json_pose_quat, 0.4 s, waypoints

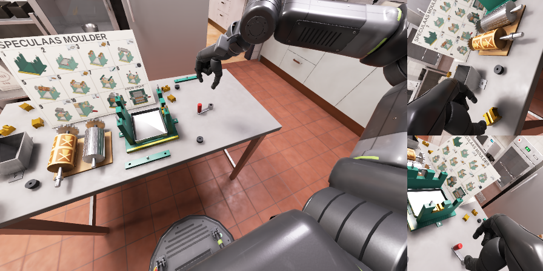R 513 -228 1006, 7 -4 -100, 88 47 4, 22, tips 15 21 124, 15 73 125, 7 44 74, -10 40 66, -21 39 59. L 430 476 867, 15 27 -95, -88 48 0, 24, tips 15 -20 124, 16 -73 125, 6 -43 74, -10 -41 66, -22 -39 59. Base. Camera 140 -32 1265, 53 -29 -80, -40 -91 6
{"right": {"position": [0.513, -0.228, 1.006], "rotation": [0.042, 0.515, 0.856, -0.001], "gripper": 0.022, "thumb": [0.015, 0.021, 0.124], "index": [0.015, 0.073, 0.125], "middle": [0.007, 0.044, 0.074], "ring": [-0.010, 0.040, 0.066], "little": [-0.021, 0.039, 0.059]}, "left": {"position": [0.430, 0.476, 0.867], "rotation": [0.133, -0.503, 0.850, 0.079], "gripper": 0.024, "thumb": [0.015, -0.020, 0.124], "index": [0.016, -0.073, 0.125], "middle": [0.006, -0.043, 0.074], "ring": [-0.010, -0.041, 0.066], "little": [-0.022, -0.039, 0.059]}, "base": [0.000, 0.000, 0.000]}

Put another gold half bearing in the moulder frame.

{"right": {"position": [0.506, -0.274, 1.013], "rotation": [0.002, 0.641, 0.768, -0.002], "thumb": [0.015, 0.022, 0.124], "index": [0.015, 0.072, 0.125], "little": [-0.021, 0.040, 0.059]}, "left": {"position": [0.425, 0.489, 0.850], "rotation": [0.141, -0.496, 0.853, 0.083], "gripper": 0.027, "thumb": [0.015, -0.018, 0.125], "index": [0.015, -0.076, 0.125], "middle": [0.006, -0.044, 0.074], "little": [-0.021, -0.039, 0.060]}}
